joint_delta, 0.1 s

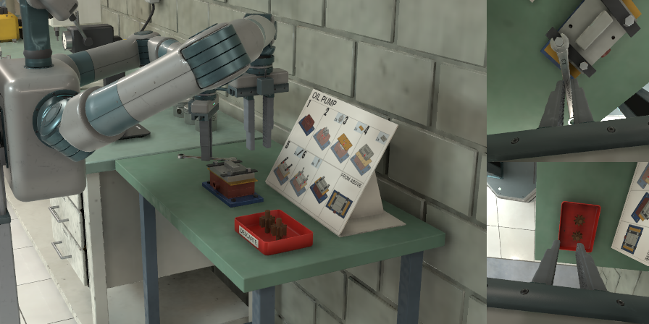R joints 138 53 -120 118 -62 87 147, 480 -302 244, 0 0 -100, 100 0 0, 30. L joints 96 33 -90 118 95 -90 49, 513 108 91, 1 -1 -100, -59 -81 0, 13. Torso joints 642. Camera -249 -1834 756, 39 87 -31, 91 -41 0

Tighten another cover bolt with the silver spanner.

L499507502500496500454487
